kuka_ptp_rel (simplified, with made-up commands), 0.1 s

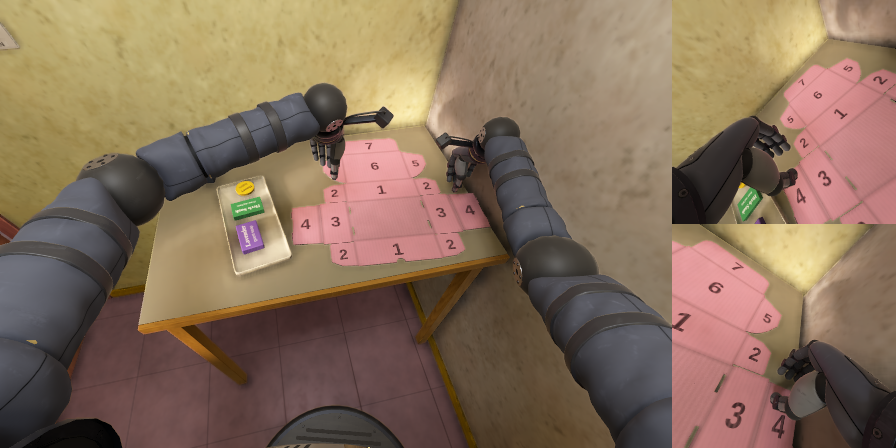R joints 55 11 -13 38 17 -63 -1, 735 -278 857, -14 0 -99, 99 0 -14, 28, tips 15 25 124, 21 68 126, 4 69 125, -12 71 122, -28 73 109. L joints 74 16 -78 74 46 -78 62, 656 40 963, -10 -1 -99, -99 -6 10, 28, tips 15 -25 124, 21 -68 125, 4 -69 125, -12 -71 122, -28 -73 109. Torso joints 740. Base. Head 3 52. Camera 125 5 1444, 61 4 -79, 6 -100 0

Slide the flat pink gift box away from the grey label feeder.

R: PTP_REL {A1 0.01, A2 -0.03, A3 -0.01, A4 -0.08, A5 -0.02, A6 0.07, A7 0.01}
R: GRIP(31.1)
L: PTP_REL {A1 -1.51, A2 0.54, A3 -0.14, A4 -1.22, A5 -0.52, A6 1.80, A7 -0.61}
L: GRIP(31.0)
